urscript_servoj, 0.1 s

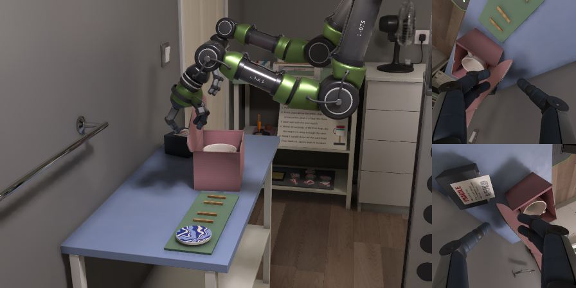R joints 4 23 84 12 -71 -155, 663 -178 246, -2 45 -89, -94 30 17, 46, tips 0 -32 146, 12 31 147, -12 31 147. L joints 8 6 107 -1 -76 -135, 574 233 245, 17 -42 -89, 73 66 -17, 45, tips 0 31 145, 12 -31 147, -12 -31 146. Torso joints 784. Base. Camera 29 1607 702, 30 -90 -33, -95 -31 -2
servoj([0.0697, 0.3977, 1.4680, 0.2029, -1.2404, -2.7090]) # right
rq_move(163) # right
set_thumb([0.000, -0.032, 0.146]) # right
set_index([0.012, 0.031, 0.147]) # right
set_middle([-0.012, 0.031, 0.147]) # right
servoj([0.1447, 0.1029, 1.8732, -0.0182, -1.3213, -2.3562]) # left
rq_move(164) # left
set_thumb([0.000, 0.031, 0.145]) # left
set_index([0.012, -0.031, 0.147]) # left
set_middle([-0.012, -0.031, 0.146]) # left
set_torso([0.784])
set_base([0.000, 0.000, 0.0000])

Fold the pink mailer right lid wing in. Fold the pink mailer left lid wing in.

servoj([0.0478, 0.3781, 1.4326, 0.1928, -1.1805, -2.6963]) # right
rq_move(181) # right
set_thumb([0.000, -0.027, 0.146]) # right
set_index([0.012, 0.026, 0.147]) # right
set_middle([-0.012, 0.026, 0.147]) # right
servoj([0.1200, 0.0941, 1.8194, -0.0336, -1.2656, -2.3292]) # left
rq_move(183) # left
set_thumb([0.000, 0.026, 0.145]) # left
set_index([0.012, -0.026, 0.147]) # left
set_middle([-0.012, -0.026, 0.146]) # left
set_base([0.000, 0.000, 0.0001])
